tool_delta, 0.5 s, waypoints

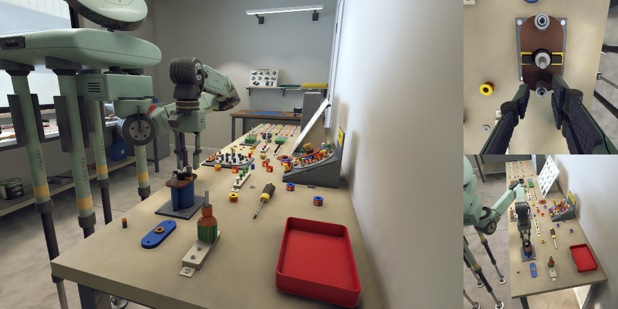R -119 212 691, -1 100 0, -95 0 31, 30. Base. Camera 331, 0 26 97, 100 -1 0

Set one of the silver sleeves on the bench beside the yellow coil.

R500500510500500500500 B500500500
